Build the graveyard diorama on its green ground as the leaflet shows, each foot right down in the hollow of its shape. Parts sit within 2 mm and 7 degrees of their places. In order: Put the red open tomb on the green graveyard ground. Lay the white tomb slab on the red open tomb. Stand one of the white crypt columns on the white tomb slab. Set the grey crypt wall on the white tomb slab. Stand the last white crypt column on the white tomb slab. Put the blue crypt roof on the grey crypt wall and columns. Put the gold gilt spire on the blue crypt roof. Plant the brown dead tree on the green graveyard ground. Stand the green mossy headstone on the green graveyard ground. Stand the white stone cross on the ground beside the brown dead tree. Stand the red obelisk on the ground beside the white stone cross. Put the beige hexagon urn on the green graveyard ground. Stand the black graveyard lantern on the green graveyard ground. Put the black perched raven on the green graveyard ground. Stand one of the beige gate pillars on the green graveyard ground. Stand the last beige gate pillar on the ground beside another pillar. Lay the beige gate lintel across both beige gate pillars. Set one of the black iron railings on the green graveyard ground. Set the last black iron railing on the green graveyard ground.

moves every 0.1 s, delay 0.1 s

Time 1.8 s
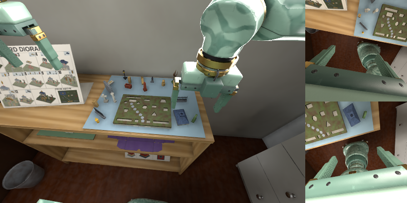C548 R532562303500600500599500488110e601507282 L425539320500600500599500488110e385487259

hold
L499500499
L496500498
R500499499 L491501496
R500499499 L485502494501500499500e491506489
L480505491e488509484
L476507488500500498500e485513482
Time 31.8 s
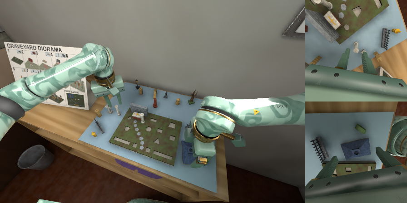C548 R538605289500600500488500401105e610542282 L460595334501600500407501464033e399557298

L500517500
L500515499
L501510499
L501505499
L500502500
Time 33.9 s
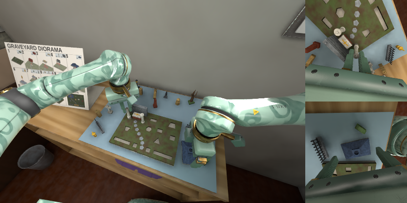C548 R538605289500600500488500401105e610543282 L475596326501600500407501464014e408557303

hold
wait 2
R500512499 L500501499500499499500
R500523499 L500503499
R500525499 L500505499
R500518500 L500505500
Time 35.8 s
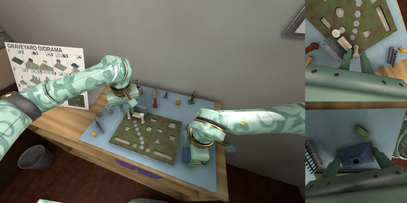C548 R538615289500600500488500401088e609549282 L475599326502600500407502463024e408560302

R492476506500513500500 L495477497500504500500
R480466514500524500500 L479475487500513500500
R467462524500534500500 L462481477500523500507
R456465531500539500500 L449494471500527500500
R452472534501540500500e452499524 L445508468500527500500e452511458
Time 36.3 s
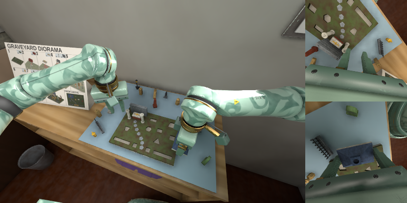C548 R528601296500600500450500413088e602545287 L464590320502600501401502485031e399554299

R451478536501541500500 L447519468499527501500e455517450
R450482537501541500500 L451525471499526501500
R449486538501542500500 L463525478500521501500
R448490538501543500500 L477522485500515501500
R449496538501544500500 L490513493500508501500
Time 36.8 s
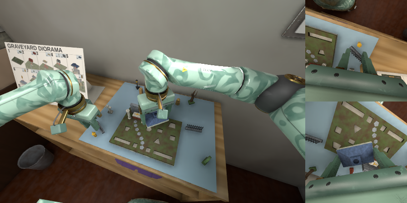C548 R503591315501600499404500470088e575543298 L441600307501600501404501527031e378560275

R453501536501544500500 L496504498
R467507525502535500500
R481509514502524501500e476504498 L500499500500500500500
R493507507502513501500
hold
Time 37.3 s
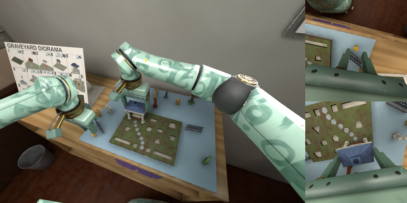C548 R485593328500600499405500531088e550544298 L439602306501600500405500532031e376560271

hold
hold
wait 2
L501500499
R501500499
L501500500
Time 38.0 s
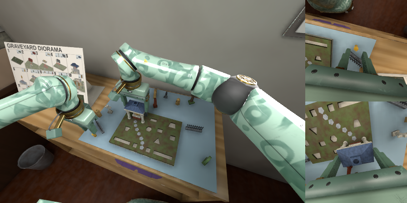C548 R485594329500600500405500533088e549544298 L439602306501600500405501532031e376560271

L500500500
R500499500
hold
L500506499
R500501499 L500517499
R500503499 L500523499
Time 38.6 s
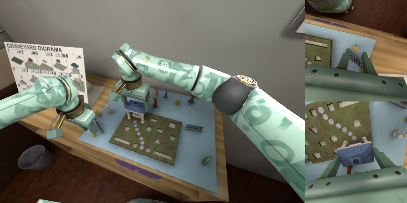C548 R485594329500600500405500533088e549544298 L439603306501600500405501532031e376561271

R500504500 L500521500
R500503500 L500514500
R500503499 L500507499
R500502499
hold
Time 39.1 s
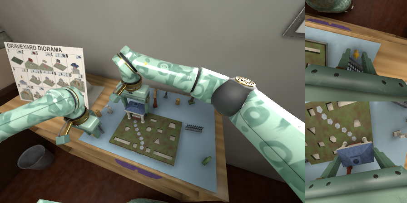C548 R485596329500600500405500533088e549546297 L439612306501600500405501532031e377566269

hold
R500500500500500500510 L500500500500500500468
R500500500500500500509
hold
hold
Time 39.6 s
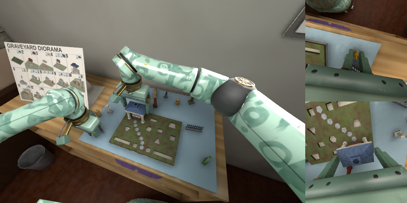C548 R485596329500600500405500532097e549546298 L439612306501600500405501532014e377566269

R501494500500498500500 L502493500
R503483500500494500500 L503481501
R513472504499483501500 L511467505
R528465509497469501500 L522456510
R542467514495458500500 L534454516
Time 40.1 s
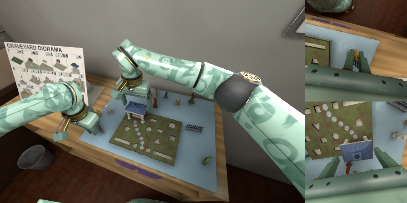C548 R488588330499600499401500516097e554538299 L442603307501600501405501532013e380561277

R552474518495454499500 L542457521
R556483520496453498460 L548465524
R559489521496453498460 L552470526e546475546
R559495521496453497460 L554477527
R561499522496452496472e525489495 L556484528
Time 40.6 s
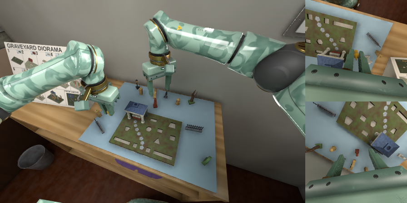C548 R516578340506600493421500438044e570525298 L466584319500600500405500532013e402549302

R560504522497453496500 L548495523
R559507523498453496500 L535505516
R555511522499453495500 L519508509
R550516520500453495500 L507505503
R540518516501459495500
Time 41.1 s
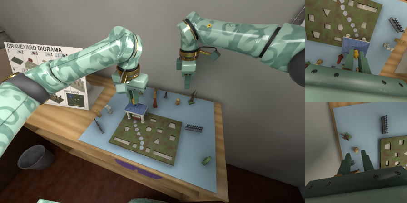C548 R544581351517599498487500401029e580522296 L484583328500600499405500532013e417550309

R526517511501469496500 L500500500
R512512505501481498500
R503506501
R501501500500498500500
hold
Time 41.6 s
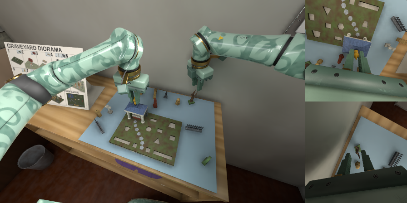C548 R556588356520598508534500406029e587525294 L484584328501600500405501532013e417550309

hold
R499499499
hold
hold
R499499499
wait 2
R500499499
hold
R500502499
R500517499500501500500 L500501500
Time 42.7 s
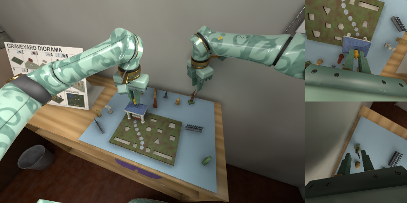C548 R556588356520598508534500406029e587525294 L484584328501600500405501532013e417550309

R500533499 L500503500501500501500
R500536499 L500505500
R500530499 L500506499
R499522499 L500505499
R499516499 L500504499
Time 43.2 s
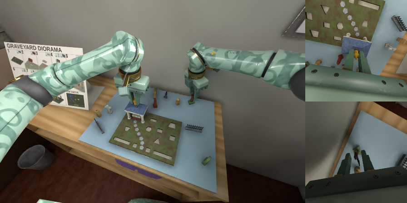C548 R556602355521598507533500406029e586532295 L484586328500600501405500532013e418552308

R500509499
R500504500
hold
hold
R500499499 L500500500
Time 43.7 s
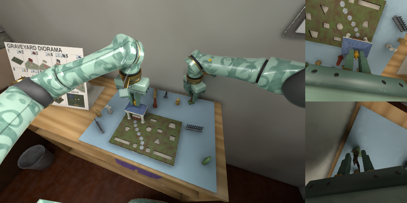C548 R556607355521598507533500406029e586535295 L484587328500600501405500532013e418553308

hold
R500499499500500500471 L500499499500500500511
hold
R500499500
L500500500
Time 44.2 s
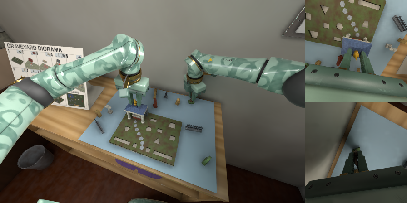C548 R556607355521598507533500406011e586535295 L484587328500600501405500532024e418553308

R499498498500501500500 L500498500500499500500
R495491493500505500500 L499486500500497500500
R489484485500510500500 L496473500500492500500
R477481470500516500500 L486464503500477500500
R467482457500520500500e502493499 L474465506500461499500
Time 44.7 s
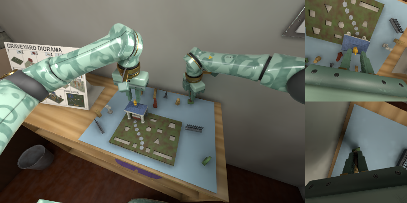C548 R551602349521598505520500402011e586532295 L482578329500600501401500517024e415543309

R461485450500522500500e498496501 L463481508500452499500
R459490447499523500500 L457501509499449499500
R459495447499523500500 L455520511499448500500
R461500450499523500500 L456531511500449500500e468513480
R470507461499519500500 L458541510500449500500
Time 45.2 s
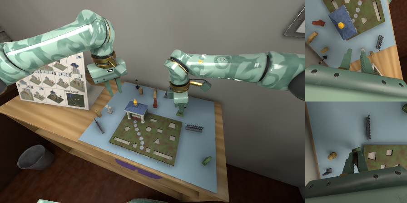C548 R530597323522598497480501402011e583532296 L461580334501600500426501433024e398538300

R480511475499514500500 L461544509500451500500
R491509488499508500500 L472540507500460500500
R497504495 L483530504501471500500
L493516501501485501500
L498505500
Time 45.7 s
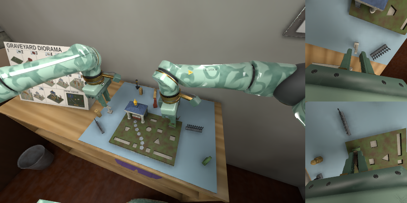C548 R525600317521597493467500406011e580535297 L448597337501600500479501402024e390545294

L500500500500500500500
hold
hold
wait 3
R501500500
hold
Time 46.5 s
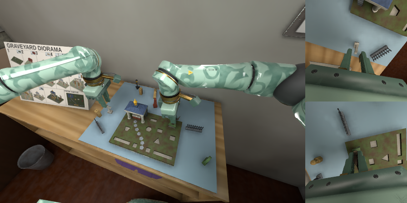C548 R525600317521598493467500405011e580536297 L448598338501600500480500402024e390545294

hold
hold
R500499499499495502500
R500500499497490504500
R500501500497492504500
R500503500
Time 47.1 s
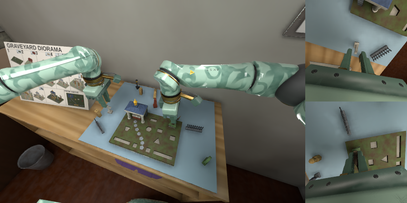C548 R525601317519598492474497403011e582536296 L448598338501600500480500402024e390545294

R500504500500500500500
R500505499
R500505499
R500506499
hold
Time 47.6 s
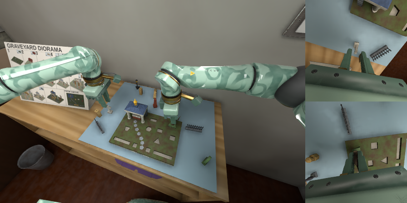C548 R525602317518598492477496403011e582537297 L448598338501600500480501402024e390545294

hold
R500503499
R500499499
R500497499
R500495499
R500495499
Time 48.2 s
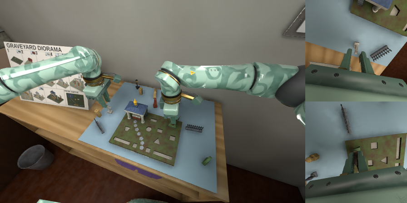C548 R525601317518598492477496403011e582536296 L448598338501600500480500402024e390545294

hold
hold
hold
R500500500500497500500
R500500500501494500500
R500502499501495500500
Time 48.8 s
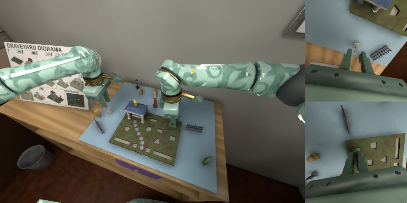C548 R525601317518598492479496402011e582535296 L448598338501600500480500402024e390545294

R500503499
R500505499
R500505500
R500506500
R500505499
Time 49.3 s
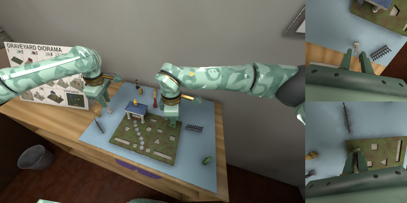C548 R525603317518598493482497402011e582536296 L448598338501600500480500402024e390545294

R500503499
hold
hold
R500502499500500501510
hold
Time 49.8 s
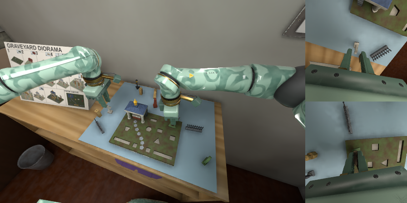C548 R525604317519598493482497402012e581537297 L448598338501600500480500402024e390545294

hold
R500500500500500500500
R500494500
R500483499
R500468499e502483499
R500454499e502474498
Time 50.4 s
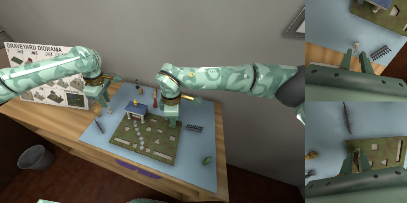C548 R525601317518598493482496402021e582535296 L448598338501600500480500402024e390545294

R506452492501493503504e516473493
R517463478501482508500
R528481465501475512500 L501499499
R533498457500473514500
R534512454498473513500
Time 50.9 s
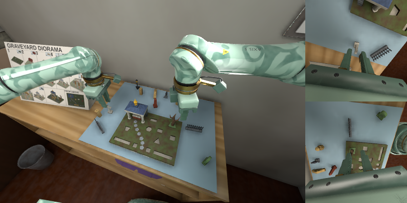C548 R531583309509600498504498400025e595526291 L448598338501600500480500402024e390545294

R533520454497474512500
R532525456496475512500
R530529458495476512500
R524530466495479509500
R515526477496484506500
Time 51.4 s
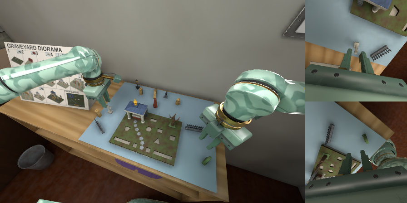C548 R548593287488599493548500412025e623537269 L448598338501600500480500402024e390545294

R507518488497490504500
R503508495
hold
hold
hold
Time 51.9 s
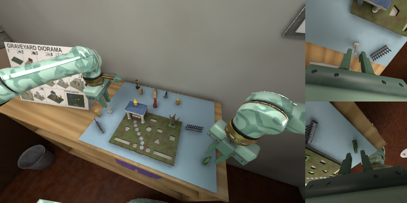C548 R552601280483598487561500421025e628541261 L448598338501600500480500402024e390545294

hold
R500510500
R499520500
R499522499
R500516499
R500509499
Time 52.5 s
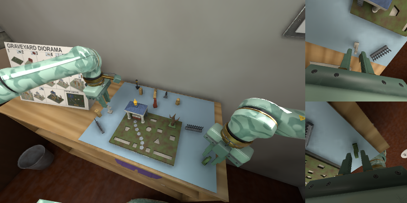C548 R552607280483598487561500421025e628544261 L448598338501600500480500402024e390545294

R500504500500500500475
hold
hold
hold
R499498500500502500500
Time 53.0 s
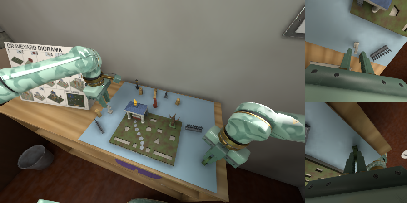C548 R552610280483598487561500421007e628545261 L448598338501600500480500402024e390545294

R491492504500507500500
R480485510500513500500
R463483518500519500500
R448484524500524500500
R441487530501526500500
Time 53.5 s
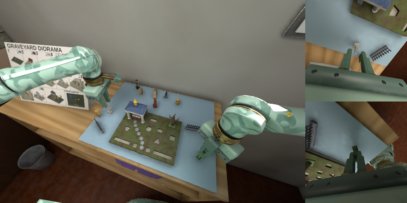C548 R544605285481598490547500412007e622545269 L448598338501600500480500402024e390545294

R441490535501526501500
R447493542501525501500
R453494549501526501500
R459498555501527501500
R464502555501526501500
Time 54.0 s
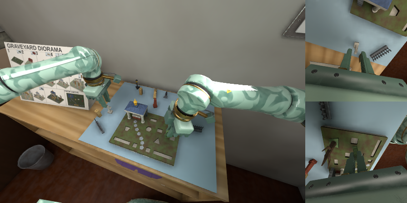C548 R516600305479598499502500400007e598548289 L448598338501600500480500402024e390545294

R473508544501523500500
R483510529501518500500
R492508514502510500500
hold
hold
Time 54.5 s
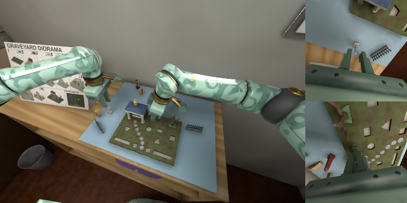C548 R503604324480598507467500405007e582551295 L448598338501600500480500402024e390545294

hold
R501501500 L500511500
R501503500 L500521499
R500505500 L500522499
R500506499 L500515499
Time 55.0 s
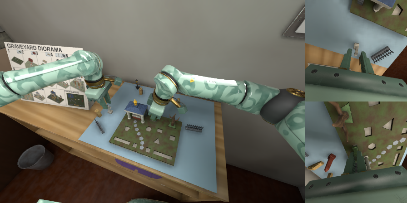C548 R503604324480598508467501405007e582551295 L448602338501600500480500402024e390548294

R500505499 L501508499
R500504500 L501504499
R500502500 L500501500
hold
hold
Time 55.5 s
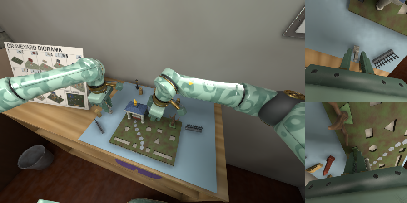C548 R503607324480598508467501405007e582553294 L448607338501600500480500402024e390550293

hold
R500500499500500500510 L500499500500500500476
hold
hold
L500500499
R501493500 L503495496
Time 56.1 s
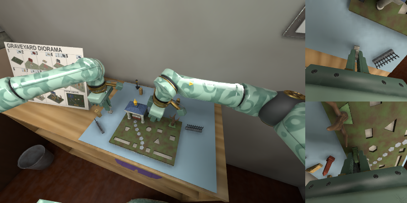C548 R503607324480598508467501405017e582553294 L448607338501600500480500402007e390550293

R502481500 L508486491500501500500
R510467502499498499500 L517480480
R525456504499496497500 L526480464500502500500
R539454507499495496522 L534484453500503500500
R551459509498494495500 L540487449499503500500
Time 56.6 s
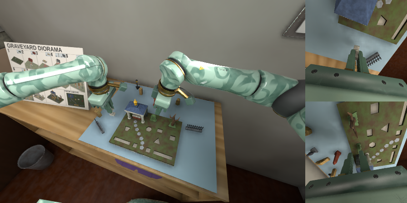C548 R510592326482598506471501404017e585545295 L456600327501600501478501402007e391547294

R557469511498494495500e532474487 L545491455499503500500
R562475512498494494500e532478484 L552494463499503500500
R564480512499493494500 L558496475499503500500
R565483513499493494500 L563498488499503500500
R566487513499493494500 L565501498500503499500
